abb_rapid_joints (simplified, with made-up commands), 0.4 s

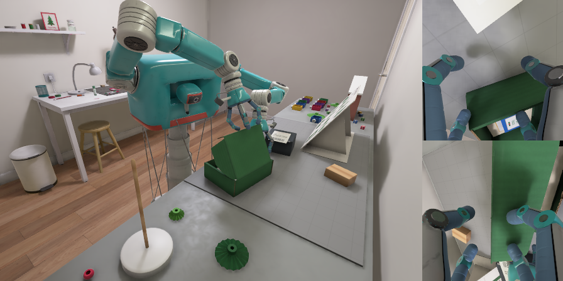R joints 118 36 -98 105 -94 63 140, 478 -20 206, 46 8 -89, -66 69 -28, 60, tips 0 -37 123, 31 0 120, 0 37 123, -37 0 123. L joints 60 44 -58 114 -116 79 109, 445 100 59, 22 -27 -94, 84 54 5, 90, tips 0 52 124, 52 0 123, 0 -52 123, -54 0 123. Torso joints 384. Base. Camera 901 -561 464, -67 60 -43, 66 75 2
T_ROB_R: MoveAbsJ [118.4,36.3,-97.8,105.3,-94.3,63.0,139.6], v10, fine, tool0;
T_ROB_R: g_MoveTo 59.9;
T_ROB_R: Set_thumb [0.0,-36.8,123.1];
T_ROB_R: Set_index [30.9,0.0,120.3];
T_ROB_R: Set_middle [0.0,36.6,123.1];
T_ROB_R: Set_ring [-37.1,0.0,123.1];
T_ROB_L: MoveAbsJ [60.3,43.8,-58.2,113.7,-116.5,79.1,108.5], v10, fine, tool0;
T_ROB_L: g_MoveTo 90.0;
T_ROB_L: Set_thumb [0.0,51.8,123.5];
T_ROB_L: Set_index [51.8,0.0,123.4];
T_ROB_L: Set_middle [0.0,-51.7,123.3];
T_ROB_L: Set_ring [-54.3,0.0,122.6];
Set_torso [384.0];
Set_base [0.0,0.0,0.0];

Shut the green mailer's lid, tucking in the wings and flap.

T_ROB_R: MoveAbsJ [116.2,33.8,-98.7,101.7,-93.6,62.9,137.6], v60, fine, tool0;
T_ROB_R: g_MoveTo 0.0;
T_ROB_R: Set_thumb [0.0,-13.3,115.4];
T_ROB_R: Set_index [3.4,0.0,110.9];
T_ROB_R: Set_middle [0.0,4.1,111.0];
T_ROB_R: Set_ring [-4.7,0.0,111.4];
T_ROB_L: MoveAbsJ [60.9,44.0,-58.0,114.0,-115.3,80.3,108.7], v20, fine, tool0;
T_ROB_L: g_MoveTo 93.6;
T_ROB_L: Set_thumb [0.0,53.8,123.5];
T_ROB_L: Set_index [53.0,0.0,123.4];
T_ROB_L: Set_middle [0.0,-53.7,123.3];
T_ROB_L: Set_ring [-46.3,0.0,124.4];
